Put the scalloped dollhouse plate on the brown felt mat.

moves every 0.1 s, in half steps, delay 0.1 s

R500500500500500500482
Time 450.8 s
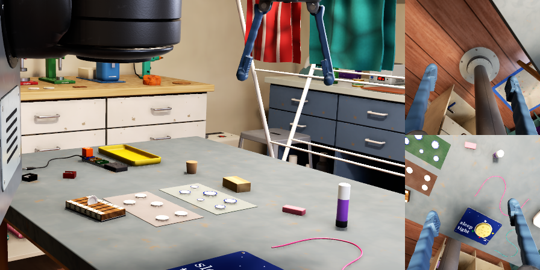C511 R536529495500600500597500476124e462492469 L410535462500600500597500476124e332458435

R489504509498502501500
R472512526499506503465
R445522549495510504500
R421532569494514505460
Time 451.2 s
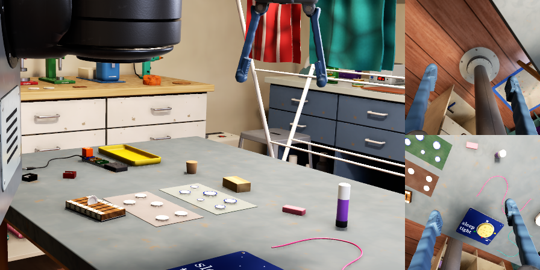C511 R533530498499600499597500474103e461492468 L410535462500600500597500476124e332458435

R403540577492518506482
R393546579492520506479
R387550575493520508500
R383554571493520508480
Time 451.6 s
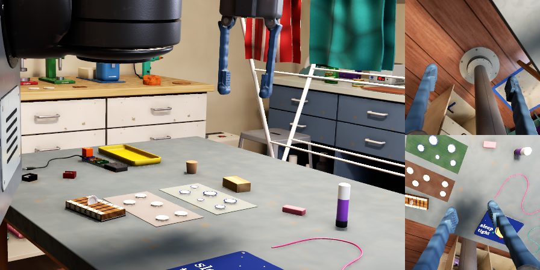C511 R518536510496600494594502465054e455491467 L410535462500600500597500476124e332458435

R381558563493520508500
R378560555492520506500
R402550540494516505500e474502490
R438532524e482480490
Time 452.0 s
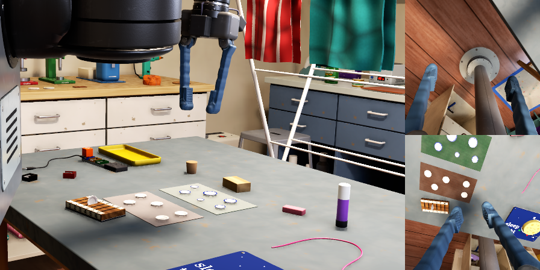C511 R499546520492599490589503454036e450492465 L410535462500600500597500476124e332458435

Re494456492
R493502503501502502500e501440493
Re507432490
Re511430491
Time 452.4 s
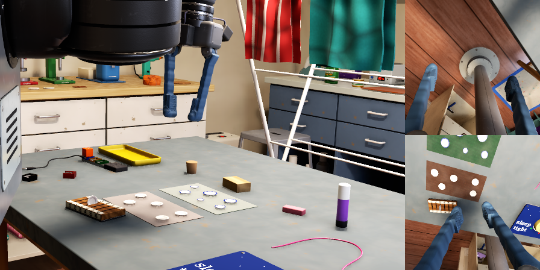C511 R494548522490599489587504451036e448487464 L410535462500600500597500476124e332458435

Re517430490
Re521430488
R488506503499502498483e519440489
R453526513496506502500e506472493
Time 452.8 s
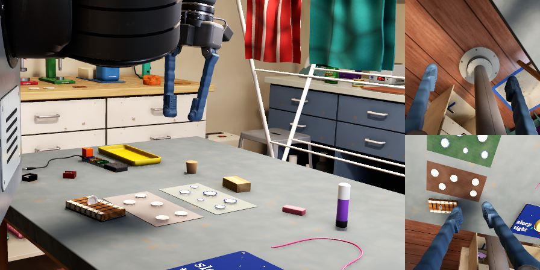C511 R494548522490599489587504451036e451476462 L410535462500600500597500476124e332458435

R417550520495514502500e490506498
R391568521491518504500
R382578516491520504500
R381582508489520505500
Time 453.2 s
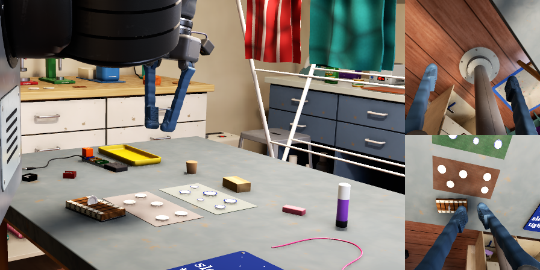C511 R481556525488598486583503445019e451474461 L410535462500600500597500476124e332458435

R384586500489520505500
R393584492489518505500
R407580485491516504500
R426568481493514503500
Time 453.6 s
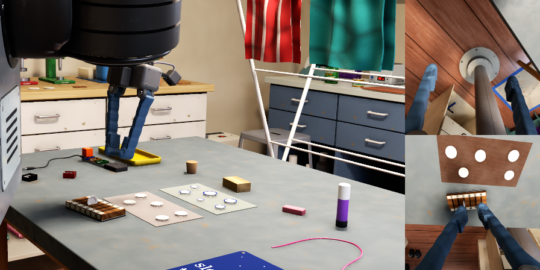C511 R463570525484597482577501436019e446482462 L410535462500600500597500476124e332458435

R446552483495512502500
R466532489
R484516494
hold
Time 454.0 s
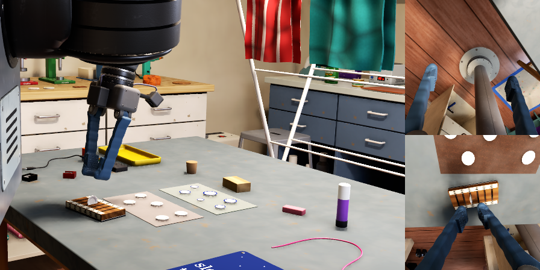C511 R454578522482596480573500432019e441487460 L410535462500600500597500476124e332458435

hold
hold
R497522497501500502490
R493544494e499518503
R491558491e499520503
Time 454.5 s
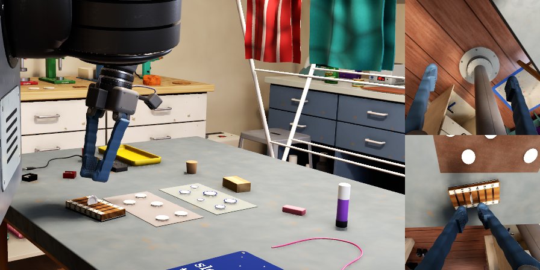C511 R454579522481596480573500431019e441488460 L410535462500600500597500476124e332458435

R491554491e501518502
R492540493e500510500
R496526495e500506500
R497514497
